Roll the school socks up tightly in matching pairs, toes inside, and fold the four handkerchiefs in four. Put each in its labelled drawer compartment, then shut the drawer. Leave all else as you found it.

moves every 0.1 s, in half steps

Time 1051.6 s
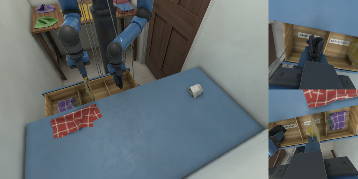C553 R436631372500600500408500460003e415585448 L478660389500600500408500460027e517588458

B499490500
B498490500
B498490500
B499490500
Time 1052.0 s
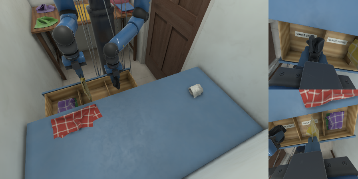C553 R432631370500600500408500460003e410585447 L473661388500600500408500460027e512588457

B499491500
B499492500
B499492500
B499493500
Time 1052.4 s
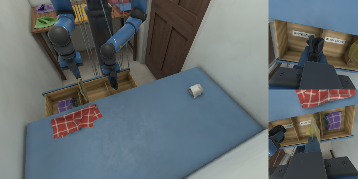C553 R428631369500600500408500460003e407585445 L470661387500600500408500460027e509588456

B499494500
B499495500
B499497500
hold
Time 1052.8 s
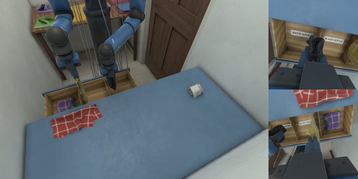C553 R426631369500600500408500460003e405585445 L468661387501600500408501460027e506588455

B500499500
B500498500
B500497500
B499496500
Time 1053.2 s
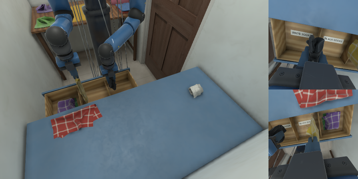C553 R426631369500600500408500460003e404585445 L467661386500600500408500460027e506588455

B499494500
B499493500
B499492500
B499492500
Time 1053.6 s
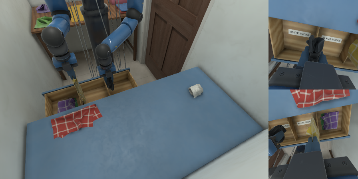C553 R422631368500600500408500460003e401585444 L464660386500600500408500460027e503588454

B499491500
B498490500
B498490500
B499490500
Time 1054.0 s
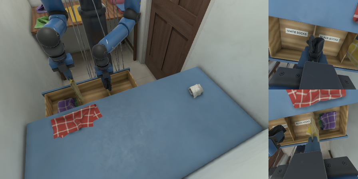C553 R418631367500600500408500460003e397585443 L460661385500600500408500460027e499588453

B499490500
B499491500
B499492500
B499493500
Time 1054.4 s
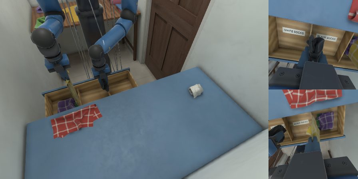C553 R414631365500600500408500460003e393585442 L456661383500600500408500460027e495588452

B499494500
B499495500
B499496500
hold
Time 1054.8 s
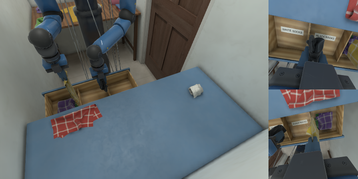C553 R412631365500600500408500460003e391585441 L454660383500600500408500460027e492588452

B500499500
B500499500
B500498500
B499496500
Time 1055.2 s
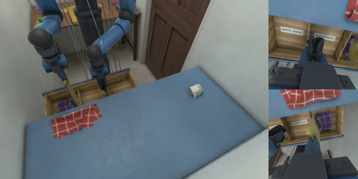C553 R412631365500600500408500460003e390585441 L453661383500600500408500460027e492588451

B499494500
B499493500
B499493500
B499492500
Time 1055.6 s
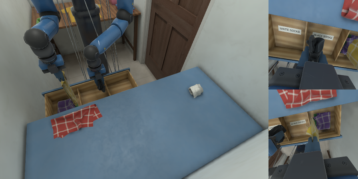C553 R408631364500600500408500460003e387585440 L450661382500600500408500460027e489588451

B499491500
B499491501
B498490500
B498490500
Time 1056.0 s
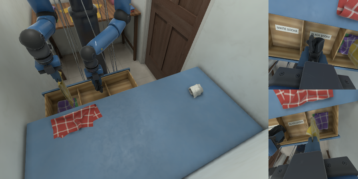C553 R405631363500600500408500460003e383585439 L446661381500600500408500460027e485588449

B499490500
B499491500
B498491500
B499492500
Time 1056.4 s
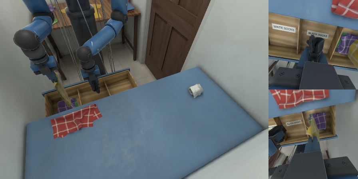C553 R401631362500600500409500460003e379585438 L442661380500600500408500460027e481588448

B499493500
B499494500
B499496500
B500497500
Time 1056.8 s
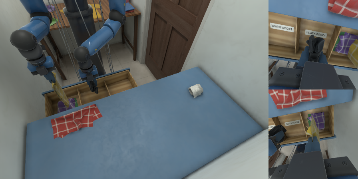C553 R398631361500600500409500460003e376585437 L440661379501600500408500460027e478588448

hold
hold
B500498500
B499496500
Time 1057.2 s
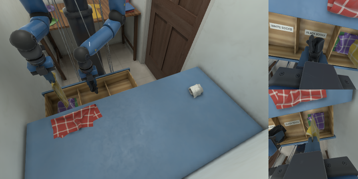C553 R398631361500600500409500460003e376585437 L439661379500600500408500460027e478588447

B499494500
B499492500
B499491500
B498491500
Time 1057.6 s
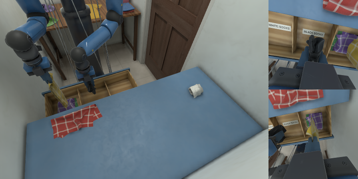C553 R394631360500600500409500460003e373585436 L435661378500600500408500460027e475588447

B498491500
B499491500
B499492500
B499493500
